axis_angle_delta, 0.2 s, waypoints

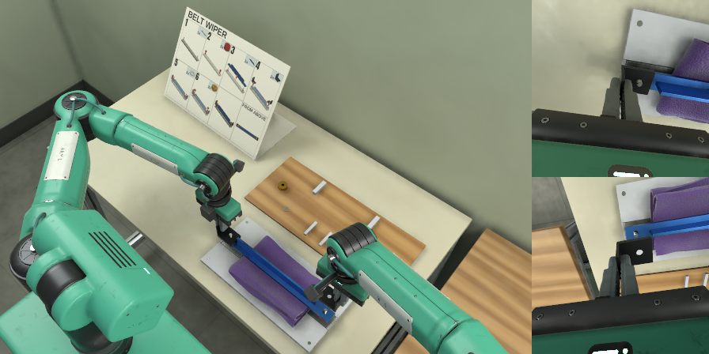R 452 -177 147, 0 -1 -100, -2 100 -1, 4. L 447 184 64, 1 0 -100, 0 -100 0, 4. Base. Camera 20 -370 1131, 45 42 -79, 67 -74 -1

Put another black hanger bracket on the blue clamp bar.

right position: 0.0 0.2 -2.0; gripper: 0.0
left position: 0.0 0.0 0.1; rotation: -0.05 0.46 0.89 0.9; gripper: 2.4
base: 0.0 0.0 0.0
